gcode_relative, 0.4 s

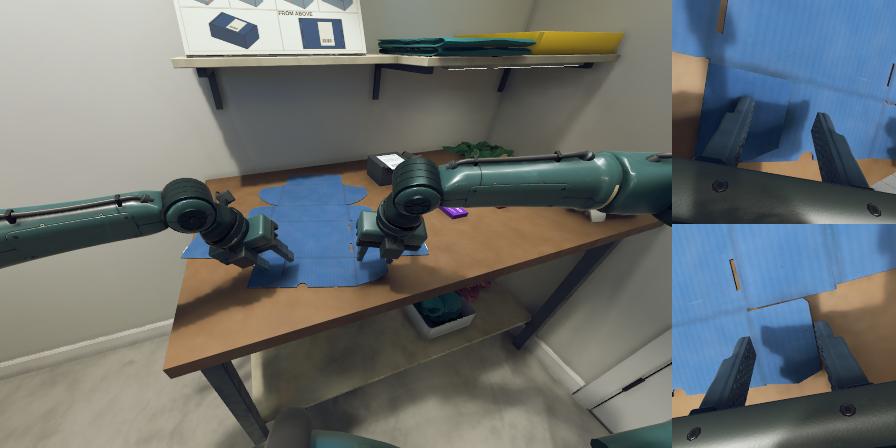R 463 -148 42, 35 8 -93, -13 -98 -13, 51. L 491 55 33, 29 -44 -85, -13 -90 42, 50. Base. Head -9 36. Camera 115 -14 390, 80 -12 -59, -15 -99 0

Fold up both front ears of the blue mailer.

T1 G91 G1 X4.5 Y30.6 Z32.4 A10.4 B-1.0 C-0.2 S50.4
T2 G91 G1 X0.0 Y0.0 Z0.0 A0.0 B0.0 C0.0 S50.5
